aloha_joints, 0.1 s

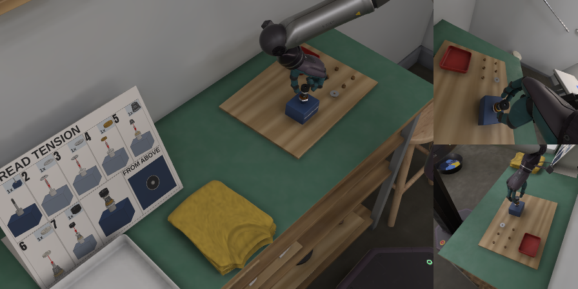R joints 19 80 59 77 100 -98 -12, 550 19 111, 1 0 -100, -44 -90 0, 30, tips 15 24 124, 24 69 125, 6 69 125, -10 40 66, -21 39 60. Torso joints 803. Base. Camera -57 991 1186, 45 -46 -76, -72 -69 0
[0.334, 1.390, 1.022, 1.348, 1.753, -1.719, -0.209, 0.32, 0.015, 0.024, 0.124, 0.024, 0.069, 0.125, 0.006, 0.069, 0.125, -0.010, 0.040, 0.066, -0.021, 0.039, 0.060, 0.803, 0.000, 0.000, 0.000]

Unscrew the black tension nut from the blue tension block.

[0.330, 1.450, 1.038, 1.117, 2.037, -1.796, 0.161, 0.31, 0.015, 0.024, 0.124, 0.024, 0.069, 0.125, 0.006, 0.070, 0.124, -0.010, 0.040, 0.065, -0.021, 0.039, 0.060, 0.801, 0.000, 0.000, 0.000]
